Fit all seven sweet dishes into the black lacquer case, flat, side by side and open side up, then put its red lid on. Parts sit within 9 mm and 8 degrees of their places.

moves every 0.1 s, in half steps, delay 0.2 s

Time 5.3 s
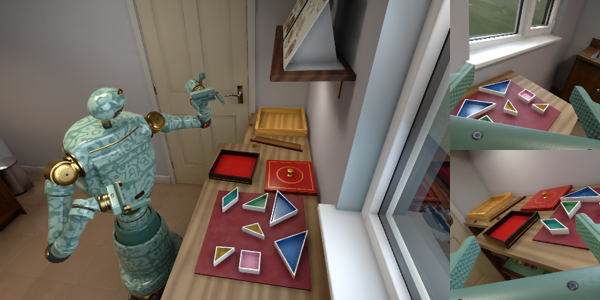C534 R410660436586507551548521415110e317711408 L477612512541511410409502459110e454671595

hold
B501499501
B504496502
B508492505
L500500496 B511487507
R500500498 B515483510
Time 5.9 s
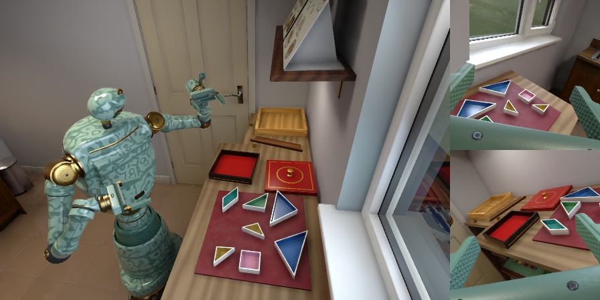C534 R411660436586507551549521415110e317711407 L477612512542510410409502458110e454671594

B519480512
B522477514
B524474515
B526472517
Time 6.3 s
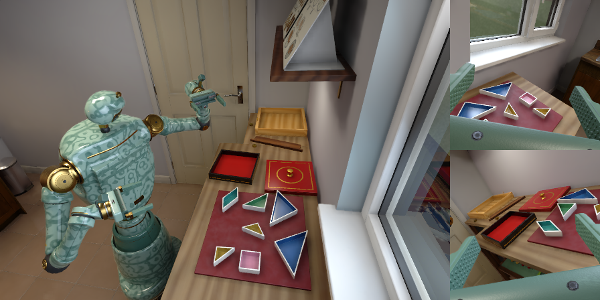C534 R415660427584507554551521417110e321711397 L478612505545510411411502455110e453671588

B529470519
B530468520
B531467520
B532467520
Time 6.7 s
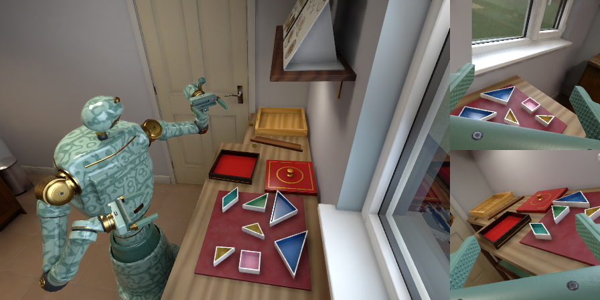C534 R423660412581507559556521420110e332711375 L481612494550510414413502450110e451671574

B532466520
B531467520
B530468519
B529469518
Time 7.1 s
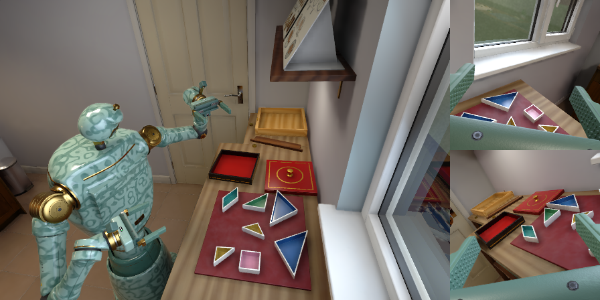C534 R431660399577507563561521423110e341711360 L485613484555511417416502445110e450671564

B527471517
B525474516
B522477514
B519480512
